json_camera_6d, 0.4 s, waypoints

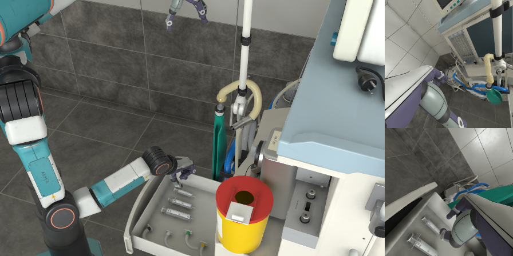R -34 187 1504, 24 79 57, 41 -61 67, 11, tips 15 27 122, 15 69 123, 6 37 87, -9 31 78, -18 33 71. L -15 -313 1263, 0 74 67, -92 26 -28, 93, tips 15 10 122, 21 -103 119, 4 -105 123, -13 -106 119, -28 -101 98. Camera 1225, 0 -74 -67
{"right": {"position": [-0.034, 0.187, 1.504], "rotation": [-0.879, -0.068, 0.472, 0.409, -0.614, 0.675], "gripper": 0.011, "thumb": [0.015, 0.027, 0.122], "index": [0.015, 0.069, 0.123], "middle": [0.006, 0.037, 0.087], "ring": [-0.009, 0.031, 0.078], "little": [-0.018, 0.033, 0.071]}, "left": {"position": [-0.015, -0.313, 1.263], "rotation": [0.388, 0.619, -0.683, -0.922, 0.263, -0.285], "gripper": 0.093, "thumb": [0.015, 0.010, 0.122], "index": [0.021, -0.103, 0.119], "middle": [0.004, -0.105, 0.123], "ring": [-0.013, -0.106, 0.119], "little": [-0.028, -0.101, 0.098]}}

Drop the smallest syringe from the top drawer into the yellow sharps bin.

{"right": {"position": [-0.036, 0.236, 1.549], "rotation": [-0.876, -0.073, 0.476, 0.417, -0.611, 0.673], "gripper": 0.011, "thumb": [0.015, 0.027, 0.122], "index": [0.015, 0.069, 0.123], "middle": [0.005, 0.036, 0.087], "ring": [-0.009, 0.031, 0.078], "little": [-0.018, 0.033, 0.071]}, "left": {"position": [-0.015, -0.313, 1.263], "rotation": [0.388, 0.619, -0.683, -0.922, 0.263, -0.285], "gripper": 0.093, "thumb": [0.015, 0.010, 0.122], "index": [0.021, -0.103, 0.119], "middle": [0.004, -0.105, 0.123], "ring": [-0.013, -0.106, 0.119], "little": [-0.028, -0.101, 0.098]}}
